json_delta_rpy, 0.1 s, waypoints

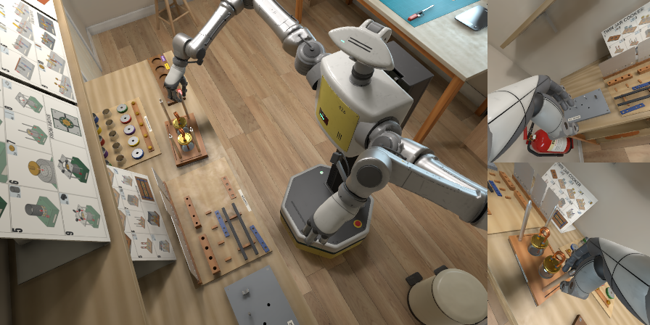R 581 -501 1031, -1 -1 -100, 91 42 -1, 18, tips 16 33 134, 26 68 135, 7 68 135, -11 43 71. L 426 360 1255, 0 0 -100, -96 -26 0, 35, tips 14 -25 134, 26 -77 136, 7 -77 135, -11 -43 71. Base. Camera 659 554 2061, -15 -50 -85, -90 42 -8

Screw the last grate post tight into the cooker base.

{"right": {"position": {"x": 1.3, "y": 1.0, "z": 1.7}, "rotation": {"roll": 0.4, "pitch": -0.1, "yaw": 32.6}, "thumb": {"thumb_x": 0.1, "thumb_y": -0.4, "thumb_z": 0.0}, "index": {"index_x": 0.0, "index_y": 0.1, "index_z": 0.0}, "middle": {"middle_x": 0.0, "middle_y": 1.2, "middle_z": -0.5}, "ring": {"ring_x": 0.0, "ring_y": 0.2, "ring_z": -0.3}}, "left": {"position": {"x": 0.2, "y": 0.4, "z": -0.1}, "rotation": {"roll": -0.1, "pitch": 0.0, "yaw": 0.0}, "thumb": {"thumb_x": -0.5, "thumb_y": 0.0, "thumb_z": 0.0}, "index": {"index_x": 0.0, "index_y": 0.9, "index_z": 0.0}, "ring": {"ring_x": 0.0, "ring_y": 0.0, "ring_z": 0.1}}}
